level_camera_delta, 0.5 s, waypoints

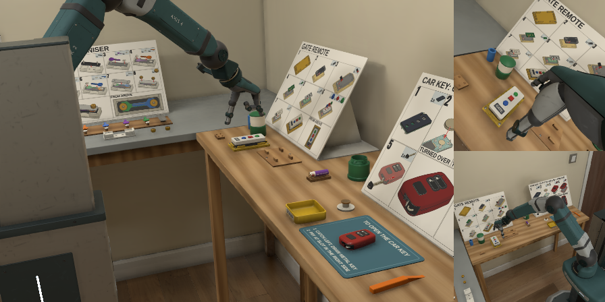R 26 411 1506, -7 99 14, 86 -1 51, 72, tips 15 -12 123, 15 105 124, 6 44 74. Base. Camera 514, -2 32 95, 100 7 0

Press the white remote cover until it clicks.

R500496496500500500499t500501500i500501500m500500500 B500500500
